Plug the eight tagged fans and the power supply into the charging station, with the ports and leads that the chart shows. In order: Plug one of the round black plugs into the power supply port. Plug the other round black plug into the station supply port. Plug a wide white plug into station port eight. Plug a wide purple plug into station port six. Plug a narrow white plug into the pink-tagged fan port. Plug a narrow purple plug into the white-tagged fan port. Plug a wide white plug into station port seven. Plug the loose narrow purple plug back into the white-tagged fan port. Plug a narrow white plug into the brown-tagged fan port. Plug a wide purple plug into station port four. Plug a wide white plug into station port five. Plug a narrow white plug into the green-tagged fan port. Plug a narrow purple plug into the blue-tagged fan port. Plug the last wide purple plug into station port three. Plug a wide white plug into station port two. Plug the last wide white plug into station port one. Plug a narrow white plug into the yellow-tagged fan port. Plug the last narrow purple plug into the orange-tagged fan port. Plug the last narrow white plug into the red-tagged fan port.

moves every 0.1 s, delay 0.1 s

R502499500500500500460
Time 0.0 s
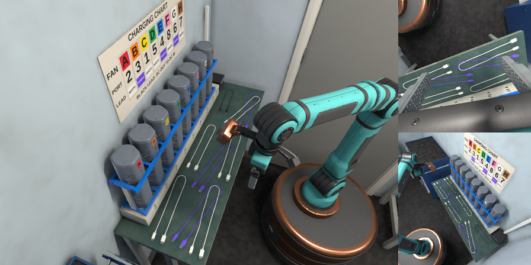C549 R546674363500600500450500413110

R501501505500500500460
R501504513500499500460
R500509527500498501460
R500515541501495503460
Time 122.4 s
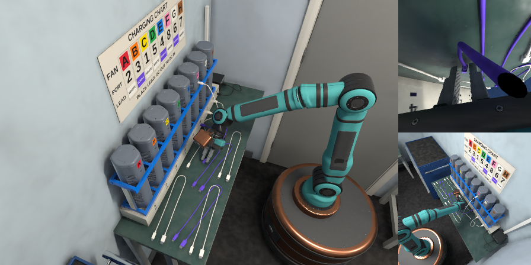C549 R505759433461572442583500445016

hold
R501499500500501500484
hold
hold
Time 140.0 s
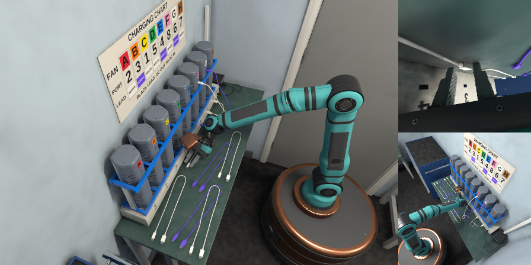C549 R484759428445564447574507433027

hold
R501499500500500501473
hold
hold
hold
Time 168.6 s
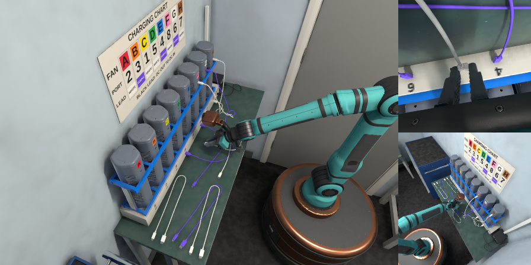C549 R507749453426564521472500404015

R487510520502506504500
R485508518501505503500
R485505514501503502500
R487502510
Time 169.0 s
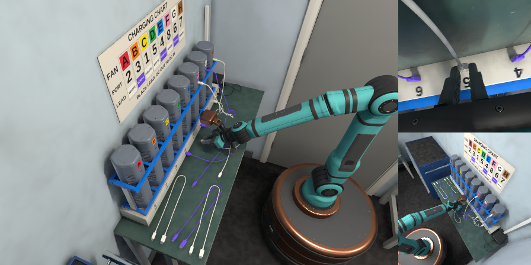C549 R502753461425560529464500407015

R492499505
R497499502500500501500
hold
hold
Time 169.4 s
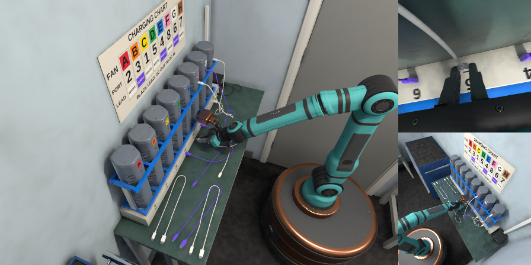C549 R498753463425559530463500407015

hold
hold
R499498502
R496498503
R495498503500501499500
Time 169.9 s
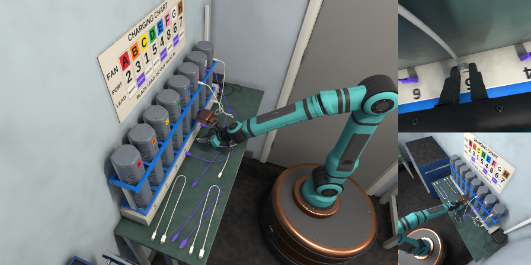C549 R498753463424558530463500407015

R494499503
R494498502
R494498503
R495498503
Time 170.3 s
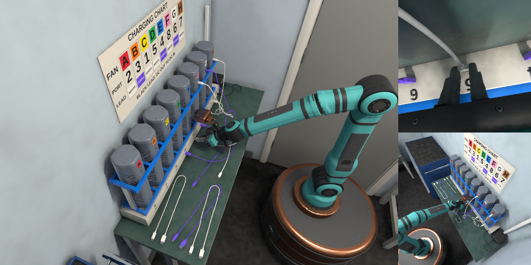C549 R495753465425559530462500407015

R495499503
R495499502
R494499503
R493499503
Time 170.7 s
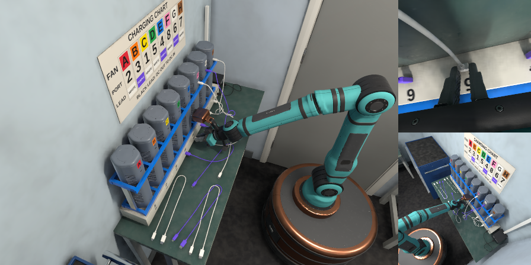C549 R494753465425559530462500407015

R492499504
R492499504
R492499504
R501499500
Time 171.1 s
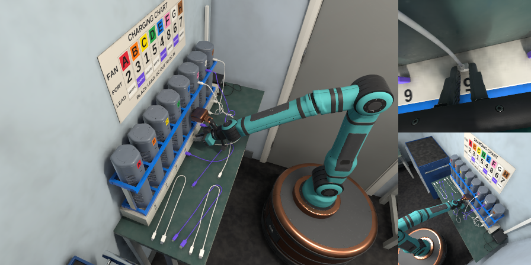C549 R492753466426560530463500407015

hold
hold
hold
hold
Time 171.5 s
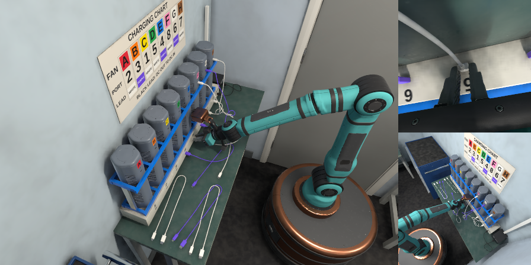C549 R493753466425559530463500407015

hold
hold
R502499500
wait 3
R502499500500500500515
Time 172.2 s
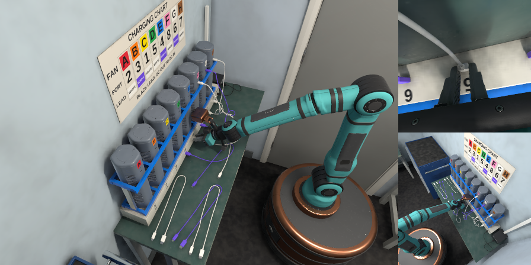C549 R493753466425559530463500407015

R502499500500500500507
hold
hold
R503496499
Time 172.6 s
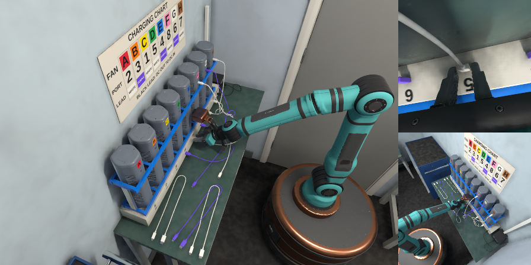C549 R493754466425559530463500407022

R508492496500499500500
R513486492500498499500
R516483487499497499500
R516481484499496497500
